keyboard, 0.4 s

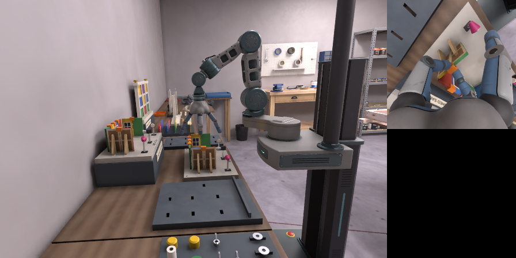R 22 288 1088, 0 100 -2, 2 -2 -100, 9, tips 0 -14 155, 98 0 156, 0 14 156, -97 0 156. Base. Camera 402, -1 24 97, 100 5 0

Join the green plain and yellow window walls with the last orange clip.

> f9 x9
